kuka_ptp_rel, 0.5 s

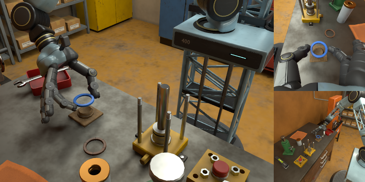R joints 46 42 19 104 38 64 -49, 651 -129 965, 10 77 -63, 99 -11 2, 55, tips 0 -41 176, 30 110 168, 0 37 178, -30 109 168. Torso joints 491. Base. Camera 1010 342 1398, -65 -49 -58, -61 79 0

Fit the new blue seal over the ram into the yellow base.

PTP_REL {A1 -1.94, A2 -7.20, A3 2.81, A4 5.20, A5 3.01, A6 -0.66, A7 3.33}
GRIP(39.6)
